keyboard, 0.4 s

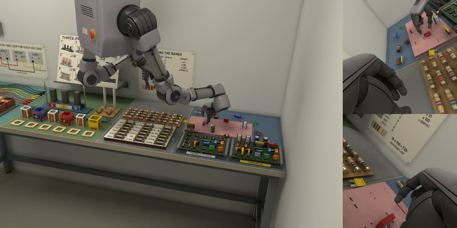R 220 804 1682, -11 96 27, -21 -28 94, 29, tips 15 16 124, 23 77 126, 5 43 74, -11 40 66, -27 38 59. L -94 687 1859, 0 100 0, -100 0 -1, 18, tips 15 -30 124, 22 -63 125, 5 -63 125, -11 -40 66, -27 -38 59. Base. Camera 844, 1 42 91, 100 -3 0

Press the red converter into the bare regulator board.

R> d1 f3 k5 e11 j10
